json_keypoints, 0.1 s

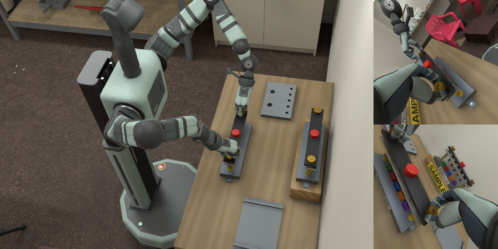R 437 -117 133, 0 -1 -100, 94 35 0, 20, tips 14 22 105, 20 54 105, 5 55 105, -8 37 47. L 434 106 136, 0 0 -100, 4 100 0, 19, tips 12 -23 104, 19 -54 105, 6 -56 106, -8 -36 47. Base. Camera 685 -955 1461, -27 56 -78, 95 28 -13
{"right": {"points": [436.8, -116.5, 253.5, 418.2, -124.3, 133.5, 455.4, -110.3, 133.4], "thumb": [13.6, 22.2, 104.7], "index": [20.1, 54.3, 105.1], "middle": [4.6, 54.7, 105.1], "ring": [-8.4, 36.6, 47.2]}, "left": {"points": [433.7, 106.2, 255.9, 435.0, 126.1, 136.0, 433.3, 86.6, 135.9], "thumb": [12.1, -22.7, 104.2], "index": [19.4, -53.8, 105.1], "middle": [5.5, -55.7, 105.9], "ring": [-8.4, -36.1, 46.7]}, "base": [0.0, 0.0, 0.000]}

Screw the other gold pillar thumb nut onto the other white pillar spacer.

{"right": {"points": [437.1, -115.5, 254.8, 425.1, -115.7, 134.8, 449.9, -115.8, 134.9], "thumb": [13.9, 31.3, 102.7], "index": [19.1, 49.5, 104.1], "middle": [4.6, 49.0, 103.1], "ring": [-8.4, 36.6, 47.1]}, "left": {"points": [432.3, 106.5, 256.1, 437.6, 117.8, 136.2, 427.4, 95.0, 136.1], "thumb": [12.6, -35.3, 101.0], "index": [18.5, -47.8, 103.3], "middle": [5.2, -46.5, 102.5], "ring": [-8.4, -36.2, 46.6]}}
